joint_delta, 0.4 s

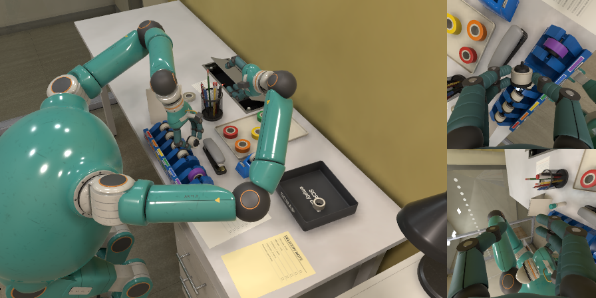R joints 111 61 -36 86 -48 72 -38, 541 -20 312, -11 91 -39, 2 -39 -92, 48, tips 0 -33 145, 12 32 146, -12 32 146. L joints 139 45 -72 123 -85 91 -41, 403 -20 122, 28 -6 -96, -83 -52 -21, 31, tips 0 24 145, 12 -23 147, -12 -25 147. Torso joints 274. Base. Camera 35 -934 985, 34 65 -68, 88 -47 0

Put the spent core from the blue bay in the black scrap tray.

R500500500500500500500501t500500500i500500500m500500500 L483592535465551475760485t500483494i500514496m500516495 B500500500
